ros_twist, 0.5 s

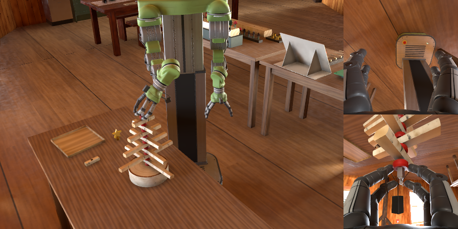R 663 -263 354, 13 -63 -77, 98 21 0, 25, tips 18 -20 147, 18 21 147, -18 14 145, -18 -16 145. L 252 173 90, 0 0 -100, 0 -100 0, 126, tips 18 74 147, 18 -74 147, -18 -74 147, -18 74 147. Base. Camera 2102 -140 1131, -88 2 -48, 5 100 -6

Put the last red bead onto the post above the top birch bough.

right_twist: {linear: {x: 0.000, y: 0.001, z: -0.006}, angular: {x: 0.00, y: 0.00, z: 0.00}}
right_gripper: {position: 0.010}
right_thumb: {thumb_x: 0.000, thumb_y: -0.003, thumb_z: 0.000}
right_index: {index_x: -0.002, index_y: 0.004, index_z: 0.000}
right_middle: {middle_x: 0.000, middle_y: 0.007, middle_z: 0.002}
right_ring: {ring_x: 0.000, ring_y: -0.003, ring_z: 0.002}
left_twist: {linear: {x: 0.000, y: 0.000, z: 0.000}, angular: {x: 0.00, y: 0.00, z: 0.00}}
left_gripper: {position: 0.126}
left_thumb: {thumb_x: 0.000, thumb_y: 0.000, thumb_z: 0.000}
left_index: {index_x: 0.000, index_y: 0.000, index_z: 0.000}
left_middle: {middle_x: 0.000, middle_y: 0.000, middle_z: 0.000}
left_ring: {ring_x: 0.000, ring_y: 0.000, ring_z: 0.000}
cmd_vel: {linear: {x: 0.000, y: 0.000}, angular: {z: 0.000}}
